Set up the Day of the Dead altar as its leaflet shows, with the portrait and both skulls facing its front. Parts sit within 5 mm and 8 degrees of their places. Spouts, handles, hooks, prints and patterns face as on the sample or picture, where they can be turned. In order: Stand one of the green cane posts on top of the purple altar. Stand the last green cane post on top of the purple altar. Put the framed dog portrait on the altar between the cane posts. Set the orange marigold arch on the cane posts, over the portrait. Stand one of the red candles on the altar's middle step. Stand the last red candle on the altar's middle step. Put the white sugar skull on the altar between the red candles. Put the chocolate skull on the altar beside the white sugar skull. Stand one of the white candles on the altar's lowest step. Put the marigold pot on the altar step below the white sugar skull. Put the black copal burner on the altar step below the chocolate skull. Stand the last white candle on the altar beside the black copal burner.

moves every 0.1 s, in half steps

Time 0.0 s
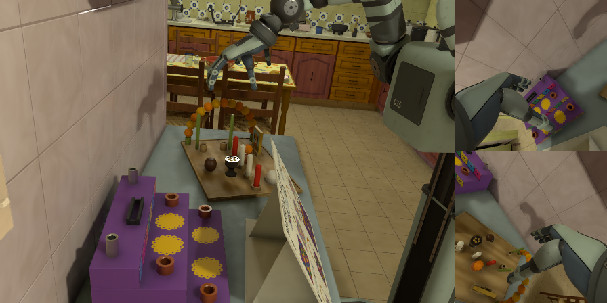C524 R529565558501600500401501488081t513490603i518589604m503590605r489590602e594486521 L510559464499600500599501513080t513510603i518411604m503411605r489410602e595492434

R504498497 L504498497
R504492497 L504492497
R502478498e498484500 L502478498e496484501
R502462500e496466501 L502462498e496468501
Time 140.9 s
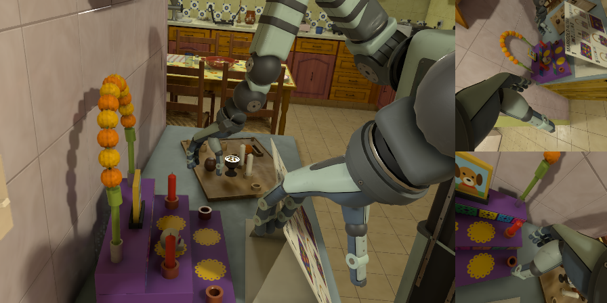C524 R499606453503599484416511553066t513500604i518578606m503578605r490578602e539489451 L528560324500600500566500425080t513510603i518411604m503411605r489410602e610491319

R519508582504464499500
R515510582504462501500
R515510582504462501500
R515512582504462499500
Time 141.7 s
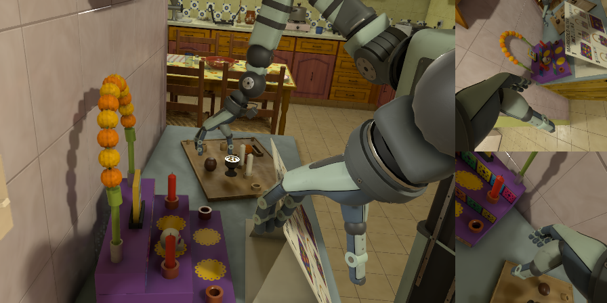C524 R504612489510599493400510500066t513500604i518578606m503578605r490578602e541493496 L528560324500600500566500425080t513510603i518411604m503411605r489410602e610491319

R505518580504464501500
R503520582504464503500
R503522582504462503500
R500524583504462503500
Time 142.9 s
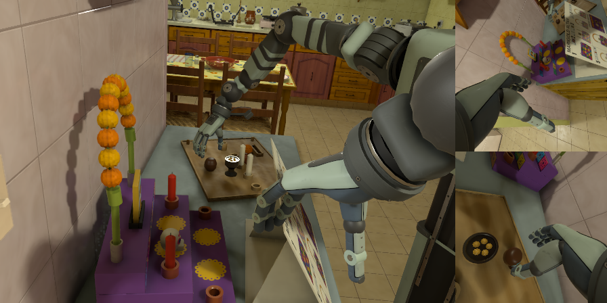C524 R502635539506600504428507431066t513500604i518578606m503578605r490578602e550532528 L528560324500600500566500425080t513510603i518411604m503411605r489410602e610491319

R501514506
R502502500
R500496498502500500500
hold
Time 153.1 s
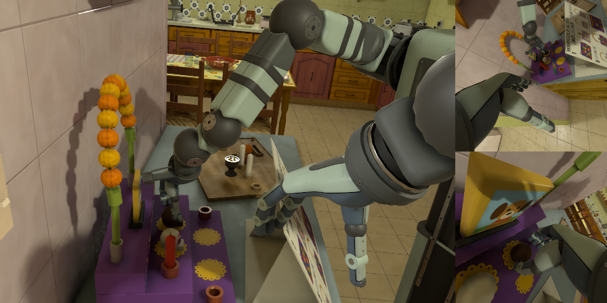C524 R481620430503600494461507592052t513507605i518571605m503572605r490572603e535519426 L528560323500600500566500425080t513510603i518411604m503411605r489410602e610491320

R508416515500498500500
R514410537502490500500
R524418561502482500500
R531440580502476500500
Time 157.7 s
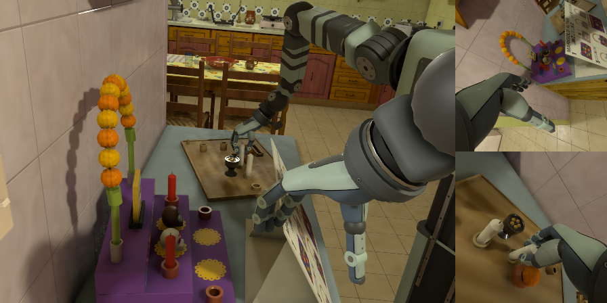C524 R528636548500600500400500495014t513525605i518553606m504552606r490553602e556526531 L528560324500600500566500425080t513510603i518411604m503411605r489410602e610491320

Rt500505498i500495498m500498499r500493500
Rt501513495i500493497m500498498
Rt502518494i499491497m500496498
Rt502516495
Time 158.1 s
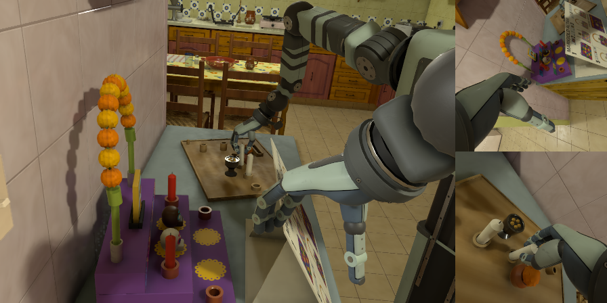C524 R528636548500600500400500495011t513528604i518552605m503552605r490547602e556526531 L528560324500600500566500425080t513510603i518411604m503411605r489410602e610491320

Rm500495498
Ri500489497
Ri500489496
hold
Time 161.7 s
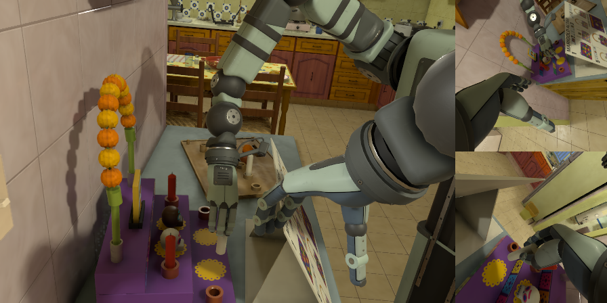C524 R510611398500600501507501400011t513528604i518552605m503552605r490547602e533502442 L528560324500600500566500425080t513510603i518411604m503411605r489410602e610491320

R492520417498474500500
R495522444500482500500
R498522473500490502500
R499512492
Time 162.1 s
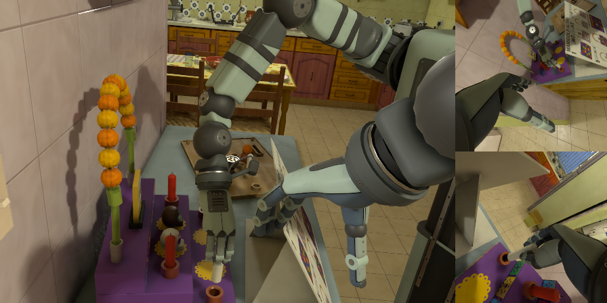C524 R509617388500600500519500402011t513528604i518552605m503552605r490547602e532511436 L528560323500600500566500425080t513510603i518411604m503411605r489410602e610491320

hold
hold
hold
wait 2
R501500504
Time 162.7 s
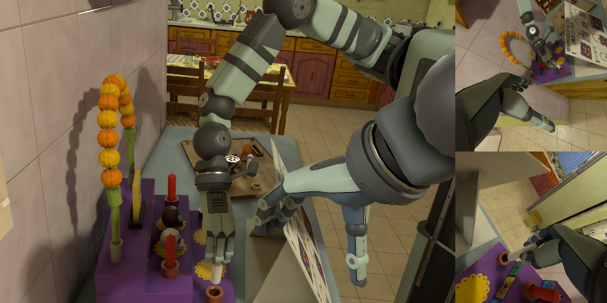C524 R508617387499600500519500402011t513528604i518551605m503552605r490547602e532512436 L528560323500600500566500425080t513510603i518411604m503411605r489410602e610491320

R501500506t502513496i499489496m501495498
hold
hold
hold
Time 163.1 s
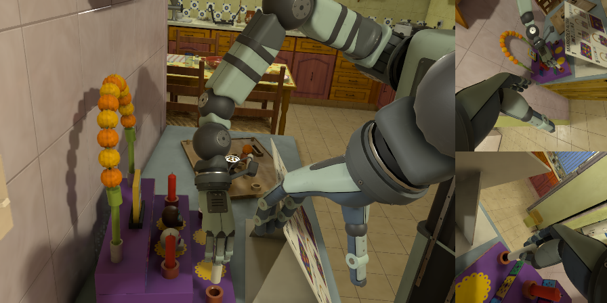C524 R508617388499600500519500402011t513527604i518551605m504551605r490547602e532512436 L528560324500600500566500425080t513510603i518411604m503411605r489410602e610491320

R500508502495500495500t502522491i499485494m500494497
R497518504491500492500t503525489i499483493m500493497
R497520504493500495500t503526488i498482492m500491497r500499500
R499520504494500497500i497482492
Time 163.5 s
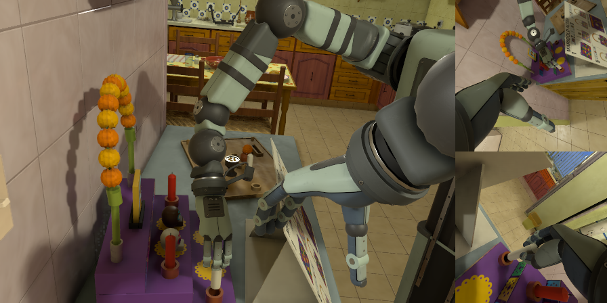C524 R508620388503600496519495402010t513529604i519551605m503552605r490547602e529517438 L528560324500600500566500425080t513510603i518411604m503411605r489410602e610491320

R502516502i498482492m501490496
R502512502t502519493i502486495m501493497
R502512502t501518493i503488496
R502512502i499487495
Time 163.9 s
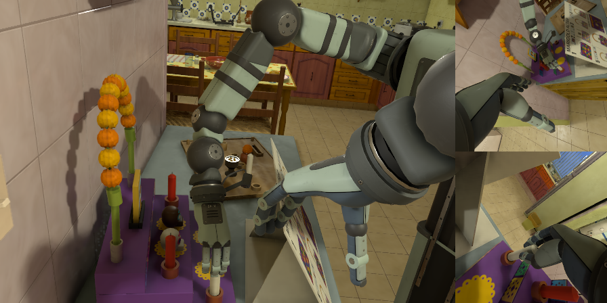C524 R508624388504600494519494402010t514528604i518550605m503552605r490546602e528520439 L528560324500600500566500425080t513510603i518411604m503411605r489410602e610491320

R501514504
R503516507t501521492i499486495m501492497
R501514506t501523490i500485494m501491496
Rt502526489i500483493m501490496
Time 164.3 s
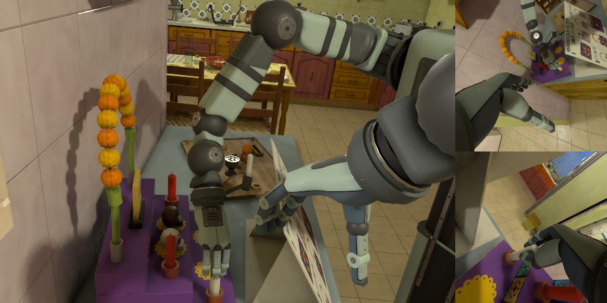C524 R508625388503600494519493402010t513528604i517550605m504551605r490546602e527522439 L528560324500600500566500425080t513510603i518411604m503411605r489410602e610491320

R501510504
hold
hold
R503512505
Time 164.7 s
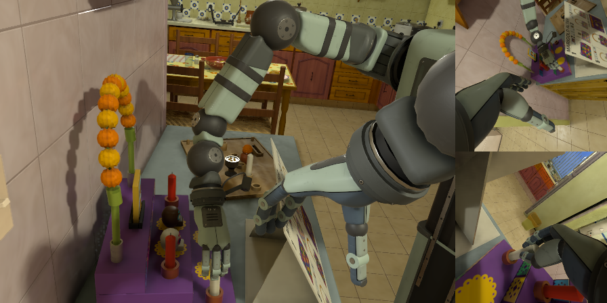C524 R508625388503600494519493402008t514530604i520548605m504552606r490546602e527522439 L528560324500600500566500425080t513510603i518411604m503411605r489410602e610491320

R503516505t501524489m500488494
R503520505
R503522505
R503522505
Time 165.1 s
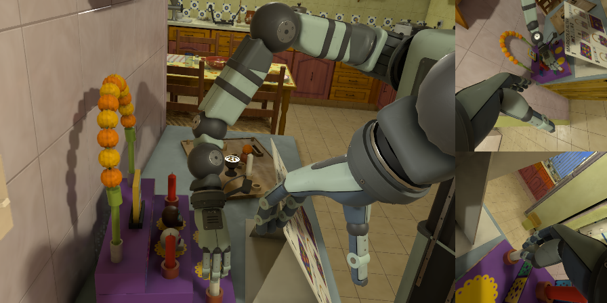C524 R508627388503600494519493402006t513531603i520546604m503553605r490546602e527523439 L528560324500600500566500425080t513510603i518411604m503411605r489410602e610491320

R501520506
R501518506t502522490m501486494
Ri497490495m502484494
hold
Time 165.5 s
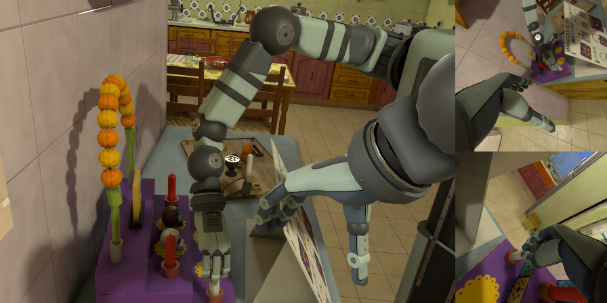C524 R508628388503600494519493402004t513532603i519543603m503554605r490546602e527525439 L528560324500600500566500425080t513510603i518411604m503411605r489410602e610491320

hold
R499504504t500514495i500495498m499488496r500499500
R499498504t499504498i501498499m499497499
R499498504t500499500i501500500m499502500r500501500
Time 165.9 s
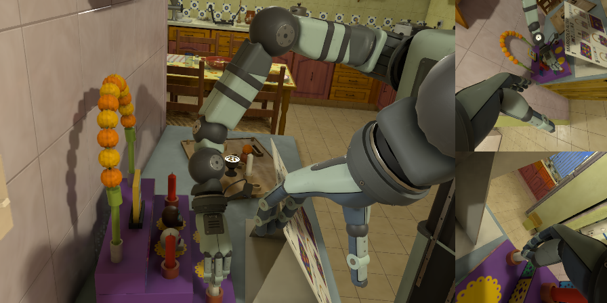C524 R509629388504600494519494402001t514534603i517542602m504553606r490546602e527525438 L528560323500600500566500425080t513510603i518411604m503411605r489410602e610491320

Ri500501500m500503500
R498498502t499499500i500501500r500502500
R498496502502500500500t499499500i500501500m500502500r500502500
R498492500504500503500t499496500i500503500m500503500r500504500
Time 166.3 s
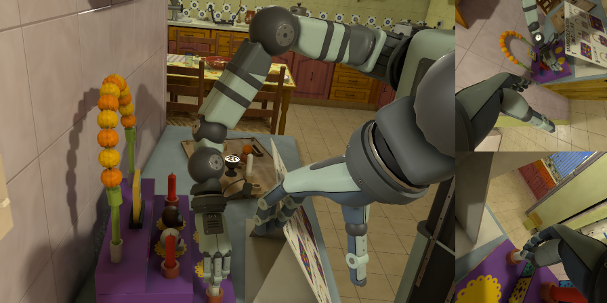C524 R509629388504600495519495402005t515532603i517543603m504556606r490547602e527524438 L528560324500600500566500425080t513510603i518411604m503411605r489410602e610491320

R494490497503500505500t498490501i500511502m500506500r500507500
R495488495503500505500t498484501i500519502m499508500r500514500
R492488497506500503500t497484501i500520502m499505500
R496492497506500503500t499491501i500512501
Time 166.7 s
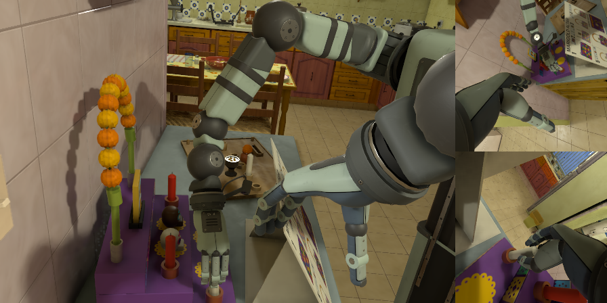C524 R507626387501600499519498402031t513518604i518560605m503563606r489559602e528522436 L528560323500600500566500425080t513510603i518411604m503411605r489410602e610491320

R498494500t500498500i500502500m500499499
R502496502t500502500i500498500
hold
R502498502
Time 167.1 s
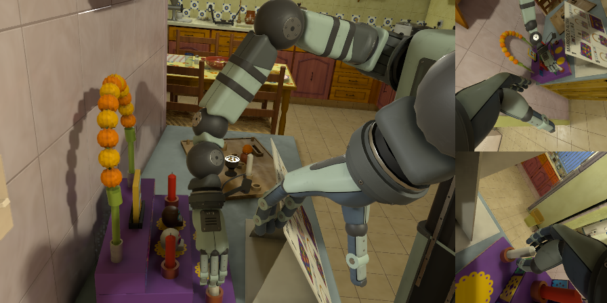C524 R506626387500600500519500402033t512516604i518562605m503562605r489562602e529521435 L528560324500600500566500425080t513510603i518411604m503411605r489410602e610491320

hold
Ri500499500m500499500r500498500
R502504502t500504500i500496500m500495500r500494500
R501508504t500508500i500493500m500492500r500491500
Rt500511500i500490500m500490500r500489500
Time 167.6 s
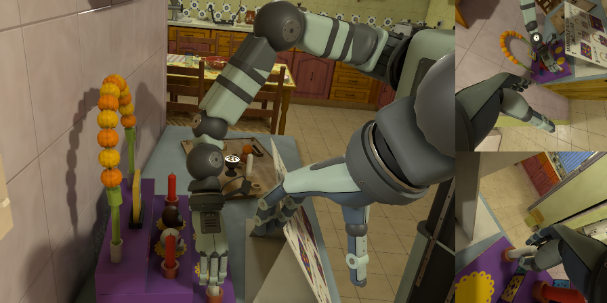C524 R506627387500600500519500402023t512521604i518558605m503557605r489556603e529522436 L528560323500600500566500425080t513510603i518411604m503411605r489410602e610491320

Rt500510500i500490500m500495500r500494500
Rt500503500i500496500m500495500r500495500
Rt500499500m500498500
Rt501506498i500497498r500497500
Rt502513496i500493498m500498499
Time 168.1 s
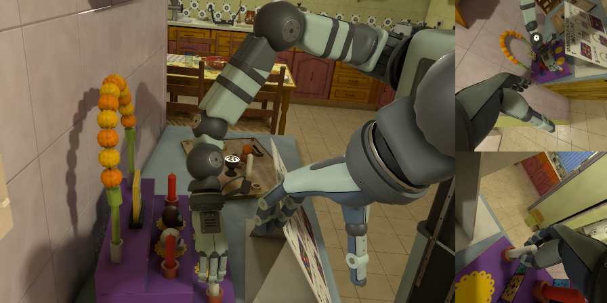C524 R506627387500600500519500402015t512525604i518553605m503551605r489549603e529522436 L528560324500600500566500425080t513510603i518411604m503411605r489410602e610491320

R502500502t502518494i500490497m500497498
hold
Rt502519493i499487495m500495498r500499500
R505500505t503524489i498483493m500493497
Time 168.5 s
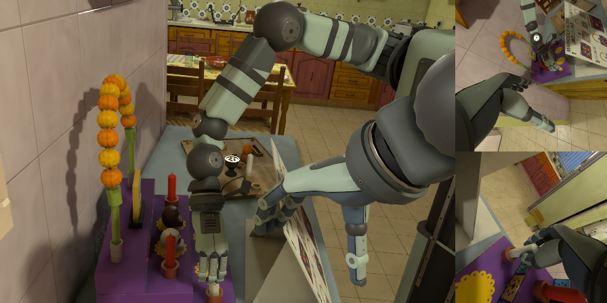C524 R506627387500600500519500402011t513528604i519553605m503550604r489548603e529522436 L528560324500600500566500425080t513510603i518411604m503411605r489410602e610491320

R507502505t503525489
R507506507i499482493m501492497r500499500
R505510507
R505514507
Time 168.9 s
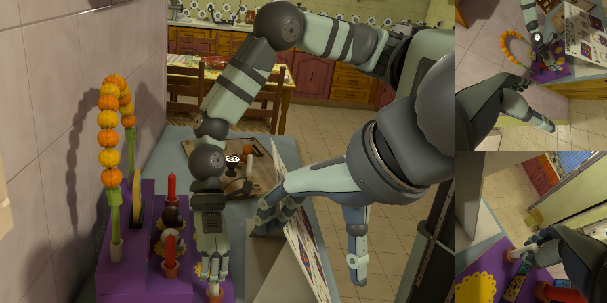C524 R507627388500600499519499402010t513529603i519552605m503550604r489547603e529522436 L528560324500600500566500425080t513510603i518411604m503411605r489410602e610491320

R503518507
hold
hold
hold
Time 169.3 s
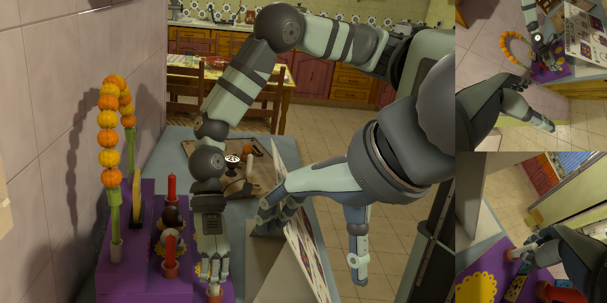C524 R507628388500600499519499402009t513529603i520552605m503550604r489546603e528523436 L528560324500600500566500425080t513510603i518411604m503411605r489410602e610491320

hold
R505516509
R504522511
R504524511
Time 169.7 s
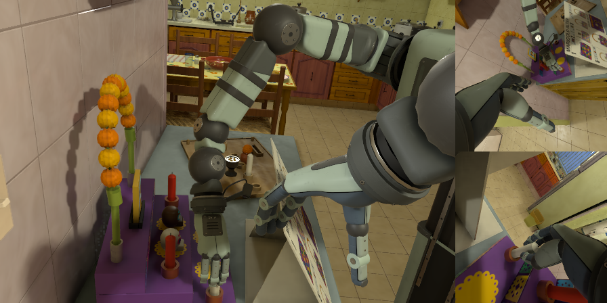C524 R507629388500600499519499402009t512529603i520552605m503550605r489546603e528523436 L528560324500600500566500425080t513510603i518411604m503411605r489410602e610491320

R502522511
R503524509
hold
hold
hold
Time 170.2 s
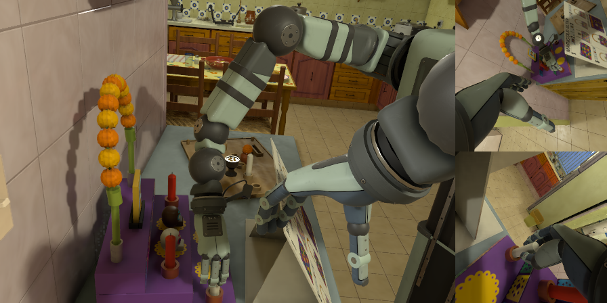C524 R507629388500600498519498402009t512529603i520552605m503550604r489546603e528524436 L529560324500600500566500425080t513510603i518411604m503411605r489410602e610491320

R503522509
hold
R503524509
R503526509
hold
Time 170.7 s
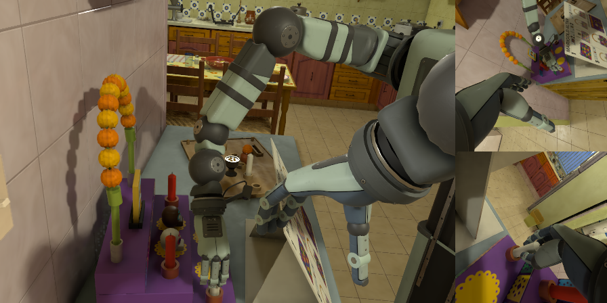C524 R507630388500600498519498402009t512529603i520552605m503550604r489546603e528525436 L529560324500600500566500425080t513510603i518411604m503411605r489410602e610491320

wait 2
R503516507t502513496i498491498m500496499
R503510505t499500500i500499500m500499500
R502504502t500499500i500501500m500501500r500501500
R502498502
